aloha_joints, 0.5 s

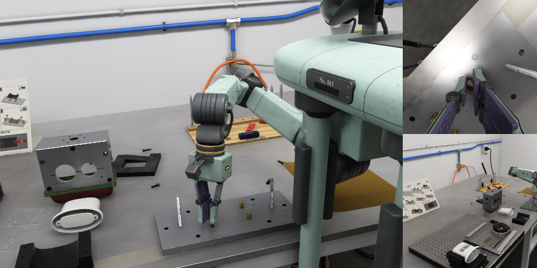R joints -15 107 -66 134 -64 87 19, 218 329 52, -10 10 -99, 71 70 0, 9. Torso joints 613. Base. Camera -477 496 516, 91 -21 -35, -25 -97 -6
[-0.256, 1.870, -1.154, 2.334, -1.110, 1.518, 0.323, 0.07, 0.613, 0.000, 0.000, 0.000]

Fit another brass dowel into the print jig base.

[-0.250, 1.866, -1.157, 2.341, -1.117, 1.514, 0.322, 0.00, 0.613, 0.000, 0.000, 0.000]
